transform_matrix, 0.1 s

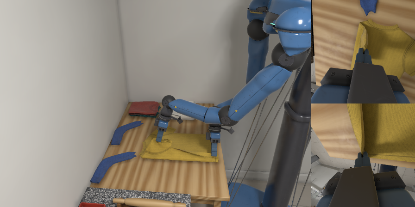R 290 66 44, 1 41 -91, 0 -91 -41, 4. L 592 35 108, 25 19 -95, 4 -98 -18, 5. Base. Camera 443 1123 937, 13 -87 -48, -99 -12 -5
right matrix: 1.000 -0.001 0.005 0.290 -0.003 -0.912 0.409 0.066 0.004 -0.409 -0.912 0.044; gripper: 0.004
left matrix: 0.967 0.041 0.253 0.592 -0.007 -0.983 0.185 0.035 0.256 -0.181 -0.950 0.108; gripper: 0.005
base: 0.000 0.000 0.000

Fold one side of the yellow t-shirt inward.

right matrix: 1.000 -0.001 0.005 0.290 -0.003 -0.894 0.448 0.060 0.004 -0.448 -0.894 0.041; gripper: 0.005
left matrix: 0.958 0.056 0.280 0.591 -0.006 -0.976 0.216 0.012 0.286 -0.208 -0.935 0.093; gripper: 0.007
